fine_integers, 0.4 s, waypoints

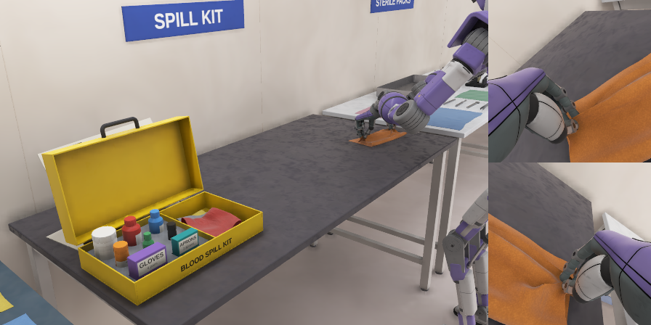R 480 -118 30, 8 -1 -100, 99 -14 9, 0, tips 16 47 121, 24 57 125, 4 55 124, -10 43 56. L 514 86 31, 9 -1 -100, -99 14 -9, 0, tips 16 -42 122, 23 -57 125, 6 -55 124, -10 -43 56. Base. Camera -469 1860 649, 66 -67 -35, -72 -69 -4
48043,-11826,2971,23219,20181,867,0,1588,4659,12130,2388,5668,12452,448,5501,12391,-987,4273,5585,51423,8638,3096,-20198,23309,-1025,0,1585,-4249,12202,2330,-5721,12475,584,-5525,12416,-994,-4284,5581,0,0,0

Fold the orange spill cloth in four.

48134,-11869,2998,22890,19875,1487,0,1866,6621,11131,2158,4495,11957,490,4420,11807,-986,4278,5580,51612,8604,3102,-19922,22988,-1775,0,1870,-6395,11138,2093,-4503,12011,528,-4389,11810,-990,-4209,5640,3,17,0
